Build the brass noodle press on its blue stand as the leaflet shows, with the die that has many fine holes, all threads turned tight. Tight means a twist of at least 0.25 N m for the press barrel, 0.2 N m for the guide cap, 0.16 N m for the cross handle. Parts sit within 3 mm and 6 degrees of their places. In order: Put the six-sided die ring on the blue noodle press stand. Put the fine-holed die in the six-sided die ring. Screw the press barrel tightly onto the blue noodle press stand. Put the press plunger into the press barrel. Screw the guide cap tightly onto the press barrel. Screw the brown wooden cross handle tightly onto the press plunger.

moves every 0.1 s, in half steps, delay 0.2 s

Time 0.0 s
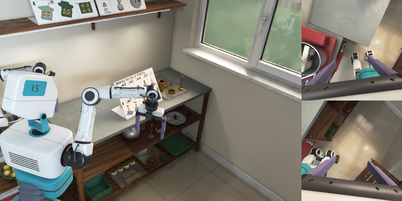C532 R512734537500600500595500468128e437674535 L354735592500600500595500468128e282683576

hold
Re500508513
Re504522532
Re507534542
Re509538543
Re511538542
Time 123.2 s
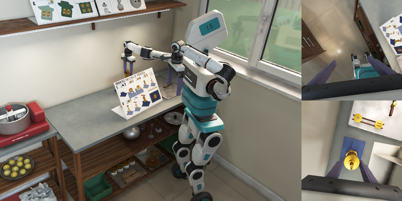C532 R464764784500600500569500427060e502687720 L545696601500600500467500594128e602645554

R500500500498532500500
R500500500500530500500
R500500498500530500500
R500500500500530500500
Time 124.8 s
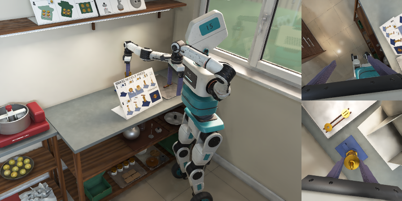C532 R464764784500600500493500400058e502689719 L545696600500600500467500594128e602645554

hold
hold
hold
hold
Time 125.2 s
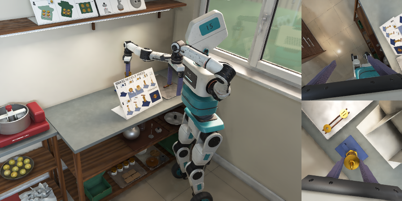C532 R464764784500600500490500400059e502690719 L545696600500600500467500594128e602645554

R500500500500516500500
R500500500500528500518
R500500500500522500500
hold
R500500500
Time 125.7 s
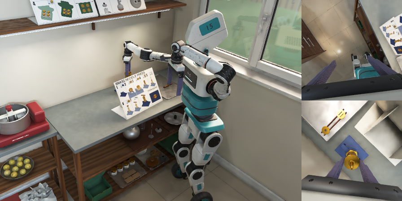C532 R464764784500600500481500402059e501690719 L545696601500600500467500594128e602645554

R500498500
R500482500
R500458500
R502430500e506462503
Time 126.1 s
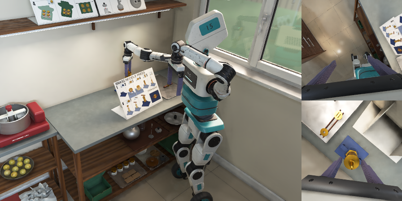C532 R464764784500600500476500403077e501690719 L545696600500600500467500594128e602645554

R508414501500498500467e510448504
R533428508500494500500
R562456517500486500500
R585486525498478500500
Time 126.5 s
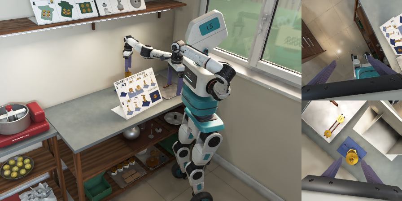C532 R464750784500600500477500403077e503683719 L545696600500600500467500594128e602645554

R597506529498474498500e506480499
R602514530500468498500
R602514530500464498500
R602514530500462498500
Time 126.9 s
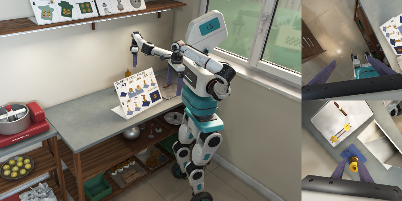C532 R481745789499600500491500400044e504677718 L545696600500600500467500594128e602645554

R602516530500460498500e508478526
R598526529500460498500
R593540526500462498500
R587554525500466498500
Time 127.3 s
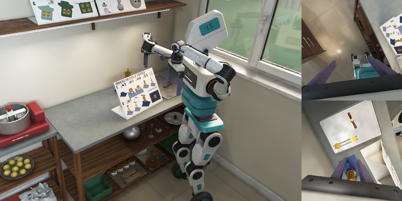C532 R504749796499600500520500402044e506673721 L545696601500600500467500594128e602645554

R583562524500468500500e505502552
R581566524500468500500e508504558
R581566524502470498500e510510561
R581566524502472498500
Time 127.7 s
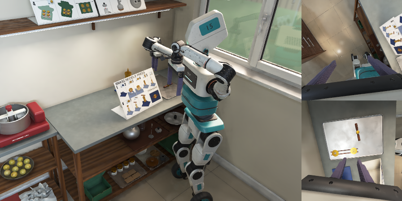C532 R524760801500600499545500411044e507672732 L545696600500600500467500594128e602645554

R579566522500474500500
R579566524500476500500
R577566523502478498500
R566564519502484498500
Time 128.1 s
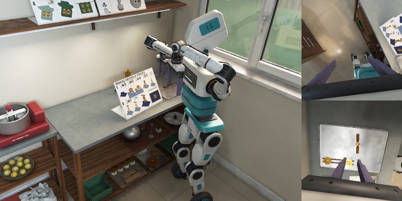C532 R541775807500600499563500423044e510675747 L545696600500600500467500594128e602645554

R550560515500490498500
R527548509
R508536503
R500520498502500500500
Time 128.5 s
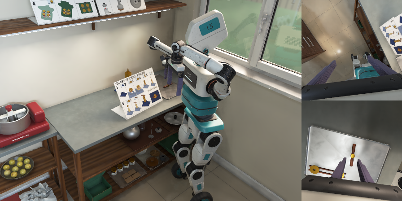C532 R556789811500600499573500431044e516681762 L545696600500600500467500594128e602645554

hold
hold
hold
R500510502
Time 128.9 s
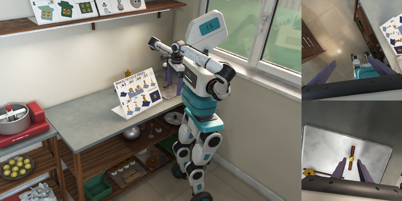C532 R557794811500600500573500432044e517683764 L545696600500600500467500594128e602645554

R500522502e510502514
R500534500498502500500
R498538500
R500532500
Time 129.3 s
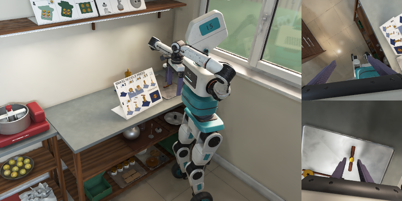C532 R557796812500600500573500432044e518684766 L545696600500600500467500594128e602644554

R500522502
R500512500
hold
hold
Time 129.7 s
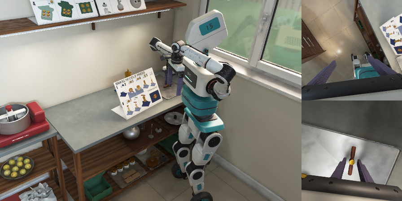C532 R557803812500600499572499431044e520686769 L545696601500600500467500594128e602644554

R500500500502500500460
R500500500502500500460
R500500500500500500460
R500498500500500500464
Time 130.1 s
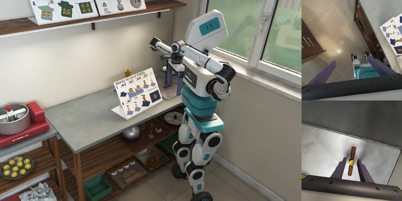C532 R557804812500600500573500431044e520686769 L545696600500600500467500594128e602644554

hold
R500500500
hold
hold
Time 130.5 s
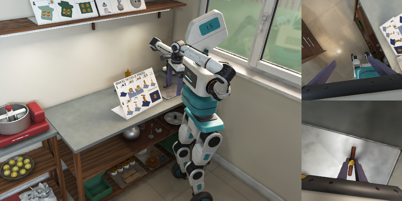C532 R557804811500600500572500431021e520686769 L545696600500600500467500594128e602644554

hold
R498480500500498500500
R490460498500492500500
R465446490498472500500
R440440482498448500500
R423436477500426500500
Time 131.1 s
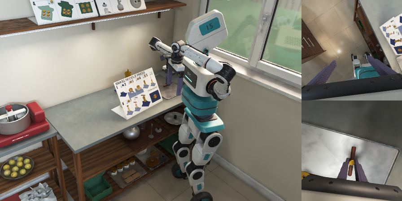C532 R556799811500600500574500433021e518684767 L545696601500600500467500594128e602644554

R419438476500410500500e476454429
R421440476500400500500
R423444479500396500500
R426446479498396500500
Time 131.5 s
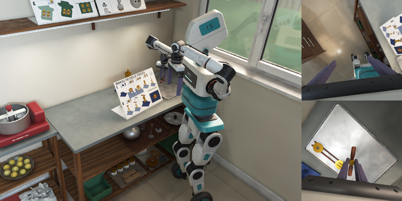C532 R540786807500600500598500480021e512676752 L545696600500600500467500594128e602644554

R430448480498396500500e506458456
R434452481500396502500e512454464
R436454481500396502500e512460466
R436454481500394500500e513464472
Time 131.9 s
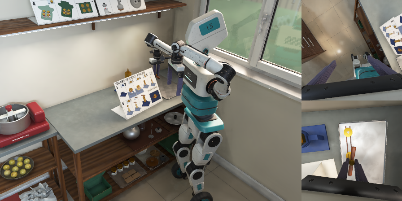C532 R524774802501600500582499557021e511667739 L545696600500600500467500594128e602644554

R434454483500394500500e516464476
R436456483500396500500e520466481
R436456481500396500500e521468485
R436454481500396502500e522468492
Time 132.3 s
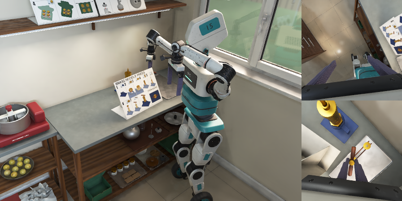C532 R510763798500600500516500599021e514659733 L545696601500600500467500594128e602644554

R434454481500396502500e521470496
R432452482500396500500e520474499
R430450480500396500500e507490493
R424448479500396502500
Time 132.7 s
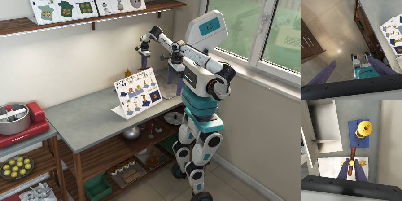C532 R496753793500600500440500580021e518652730 L545696601500600500467500594128e602645554

R421446476500396502500e498500498
R419452476500402502500e492510501
R419470476500412502500e488518510
R432506482500436502500e485524518
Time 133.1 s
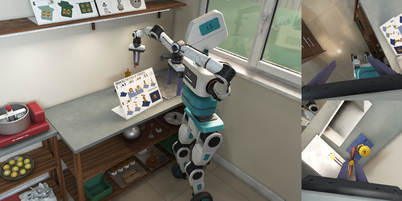C532 R479742789500600500401500512021e519650730 L545696600500600500467500594128e602644554

R451536488500458502500e481528515
R473544493500480502500e486522510
R490536496e491514505
R500520498e496506501
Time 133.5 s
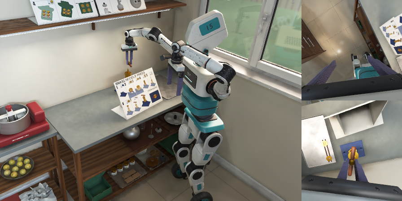C532 R465742784500600500408500462021e516656732 L545696601500600500467500594128e602645554

R502506500500500500500
hold
hold
hold
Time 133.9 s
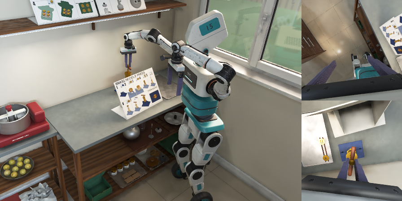C532 R464747784499600500409499460021e514658733 L545696600500600500467500594128e602645554

R500500500502500500500
hold
R500504498500500498500
R500508500
R500510500
